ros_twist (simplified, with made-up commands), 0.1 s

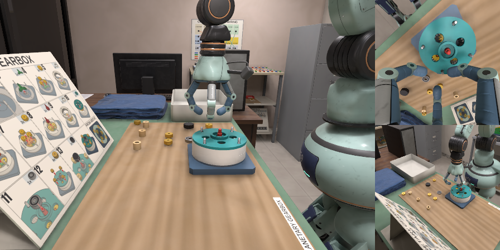R 343 120 114, 1 1 -100, 79 61 1, 43, tips 0 -30 133, 25 14 132, -26 15 133. Base. Camera 286 726 288, 18 -93 -31, -98 -19 1

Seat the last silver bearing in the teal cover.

twist: {linear: {x: 0.118, y: -0.153, z: -0.074}, angular: {x: 0.00, y: 0.03, z: -0.55}}
gripper: {position: 0.040}
thumb: {thumb_x: 0.000, thumb_y: -0.029, thumb_z: 0.008}
index: {index_x: 0.014, index_y: 0.011, index_z: 0.015}
middle: {middle_x: -0.012, middle_y: 0.000, middle_z: 0.006}
cmd_vel: {linear: {x: 0.000, y: 0.000}, angular: {z: 0.00}}
